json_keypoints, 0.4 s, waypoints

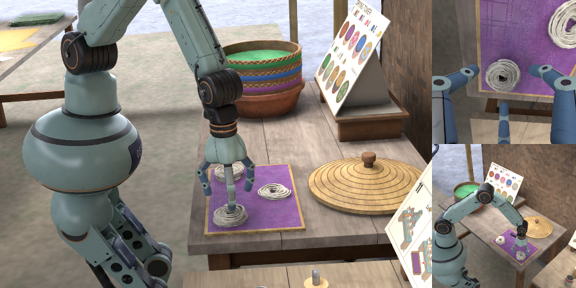R 342 -383 70, 0 1 -100, 92 -40 0, 89, tips 0 -52 147, 45 26 147, -45 26 147. Base. Camera 387 -1579 690, -5 92 -38, 100 2 -8
{"arm": {"points": [341.8, -384.4, 189.6, 292.2, -361.6, 69.7, 391.8, -405.0, 69.5], "thumb": [0.0, -52.3, 146.6], "index": [45.3, 26.3, 146.9], "middle": [-45.3, 26.1, 146.6]}, "base": [0.0, 0.0, 0.000]}

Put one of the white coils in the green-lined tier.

{"arm": {"points": [341.3, -392.2, 186.7, 291.1, -370.0, 66.9, 390.7, -414.2, 66.6], "thumb": [0.0, -52.5, 146.5], "index": [45.6, 26.5, 146.9], "middle": [-45.6, 25.8, 146.5]}}
